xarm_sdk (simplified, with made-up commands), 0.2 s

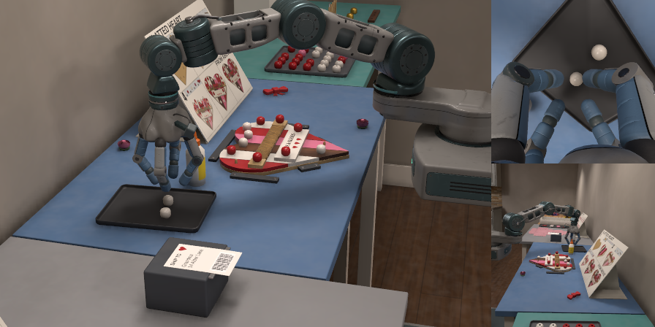R 653 297 67, -1 0 -100, 99 11 -1, 39, tips 0 -29 157, 29 0 158, 0 29 157, -29 0 157. Base. Camera 83 1707 783, 25 -88 -41, -96 -27 -1
arm.set_servo_cartesian([653.2, 297.1, 67.3, -179.3, 0.1, 96.5])
arm.set_gripper_position(207)
arm.move_thumb(0.0, -29.2, 157.0)
arm.move_index(29.4, 0.0, 157.5)
arm.move_middle(0.0, 28.8, 156.9)
arm.move_ring(-29.2, 0.0, 157.2)
base.move(0.0, 0.0, 0.0)

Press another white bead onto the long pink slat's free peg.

arm.set_servo_cartesian([659.9, 299.7, 66.0, -180.0, -0.1, 96.5])
arm.set_gripper_position(208)
arm.move_index(29.5, 0.0, 157.5)
arm.move_middle(0.0, 28.9, 156.8)
arm.move_ring(-29.3, 0.0, 157.2)
